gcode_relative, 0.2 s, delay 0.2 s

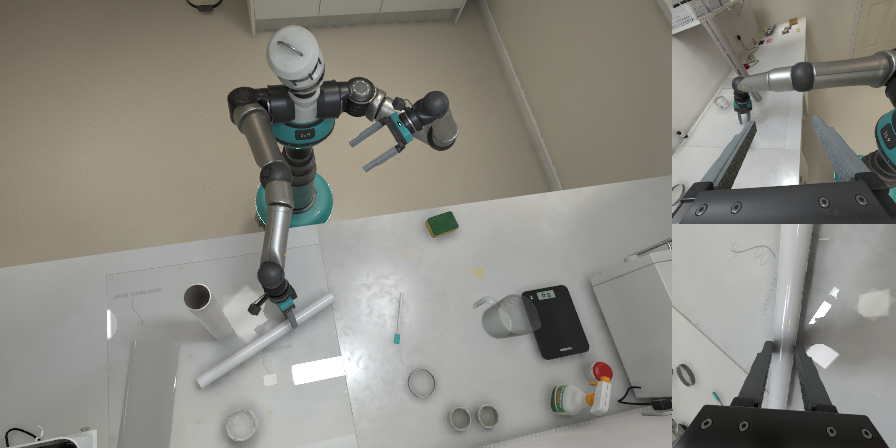R 654 -135 39, 38 19 -90, -83 -37 -43, 31. L 309 100 359, 25 -83 -49, -97 -18 -19, 80. Camera 883 -201 1392, -35 18 -92, 19 98 11

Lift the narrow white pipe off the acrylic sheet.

T1 G91 G1 X-13.0 Y-2.1 Z0.0 A-1.4 B2.1 C4.9 S29.0
